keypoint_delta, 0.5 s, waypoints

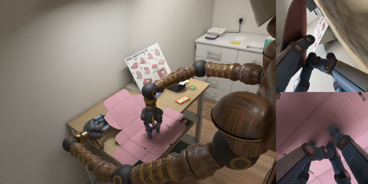R 13 852 874, 3 100 -4, -75 4 66, 0, tips 0 21 160, 33 1 190, -1 27 187, -31 -5 189. L -261 818 963, 64 13 76, 7 97 -23, 0, tips 0 -26 161, 31 -4 189, -1 -33 190, -32 -4 189. Base. Camera 1683, -5 54 84, 100 10 0

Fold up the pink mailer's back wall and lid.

R497514504499500502499500502t500504498i503511499m500508502r497513501 L505502498511486495510486493t500499499i498496500m500496500r500500500
